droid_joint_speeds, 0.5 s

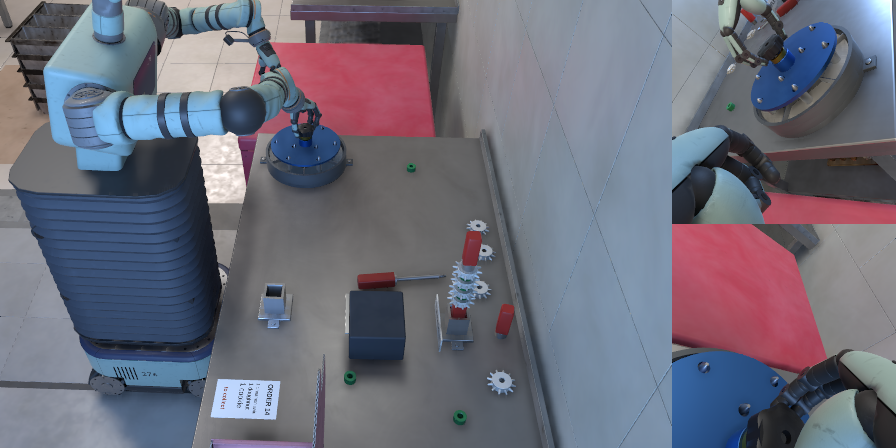R joints 108 30 -96 100 76 -49 71, 476 104 107, -2 0 -100, 63 77 -1, 38, tips 10 12 104, 18 61 105, 3 63 105. L joints -5 60 19 133 104 -88 11, 364 327 102, 0 0 -100, -73 69 0, 27, tips 13 -12 90, 13 -66 91, 5 -36 62. Torso joints 187. Base. Camera 619 -1265 1089, -3 72 -69, 100 4 0

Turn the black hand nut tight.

[0.07, -0.08, -0.04, 0.05, -0.08, -0.35, 0.74, 0.72, 0.003, 0.000, 0.001, 0.000, 0.000, 0.000, 0.001, -0.003, 0.000, 0.00, 0.00, 0.00, 0.00, 0.00, 0.00, 0.01, 0.67, 0.000, 0.000, 0.000, 0.000, 0.000, 0.000, 0.000, 0.000, 0.000, -0.001, 0.000, 0.000, 0.000]
